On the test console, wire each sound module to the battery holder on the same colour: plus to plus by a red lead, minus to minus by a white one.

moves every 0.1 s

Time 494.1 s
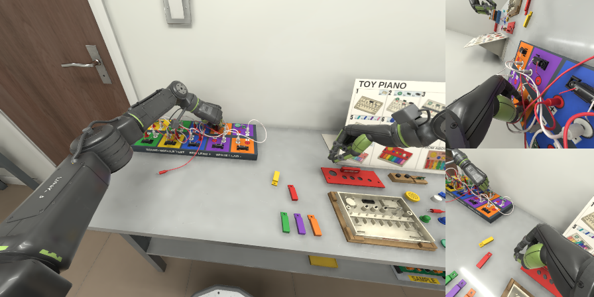C542 R578585330463593495487500599000t514541623i518552626m506544568r490541560l478541555e633554241 L495609396516587547405501531002t514464624i516440626m506455563r490457556l478458551e436564315 E506542

L498485492t500508500i499494499m500499504r500501502l500501501
L497476488t500505501m500502507r500502506l501502505e481489497
R499498498 L496471486i499498500m500501504r500502504l500502504e480484497
L495467485m500502505r500502506l501502505
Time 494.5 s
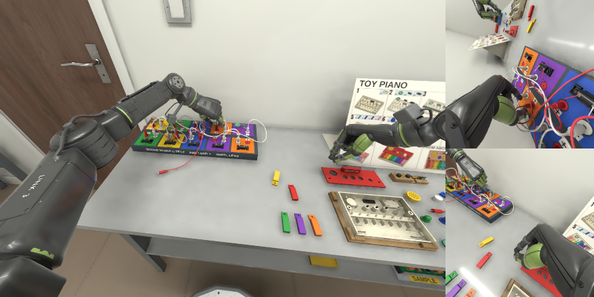C542 R578584330463593495487500599000t514541623i518552626m506544568r490541560l478541555e633554240 L494599392516586548405500531011t515471624i515434625m507456569r490459560l478460555e428559314 E506542

L495468486i500501500m500501504r500501505l501501504
L497478491l501500504
Lm500500502r500500502l500500502
Lm500499502r500500501
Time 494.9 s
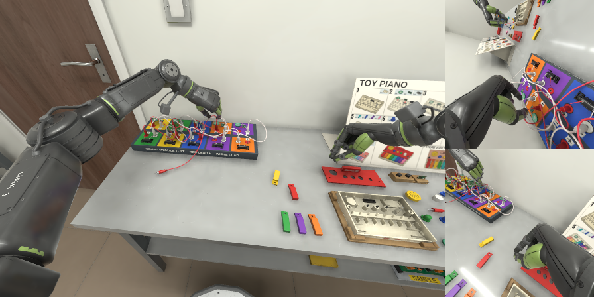C542 R578584330463593495487500599000t514541623i518552626m506544568r490541560l478541555e633554241 L493590388516586548405501531010t515471625i515435625m507458573r490460565l479461559e424555313 E506542

hold
R495499499 L497498498499498499500t500494500i500505500
R474501501500499501500t501499500i500501500m500500502r500500502l501499501 L489495490495489496500
R452504504499497503500t501492500i499509501m500500504r500499503l501498503 L479492481491480492500t500494500i500505500
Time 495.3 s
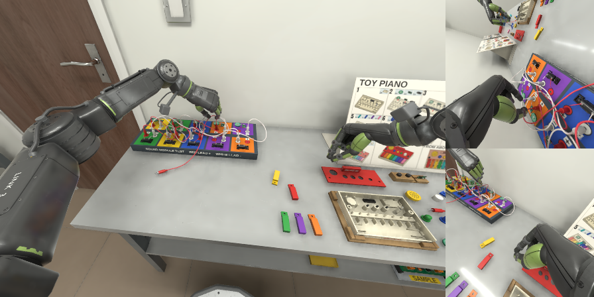C542 R574584330462592495487500599000t514540624i518552626m506544568r490541561l478540555e632554243 L491590387515588546403503524005t515467625i515439625m507457574r490460566l478461559e420555311 E506542

R440505506499497504500t500487500i498514500m500500506r500498504l500499504 L473490476490475489500t500494500i500505500
R439506506499497504500i498512500r500499503l500500504e487498537 L473490476489474488500t500495500i500505500
R440506505499497504500r500500502l500500502e485497537 L475490476489474489500t500494500i501505500
R441506505499497504500t500498501i499502500r500501502e481498539 L475489476489474489500t500495500i501506500e464490474
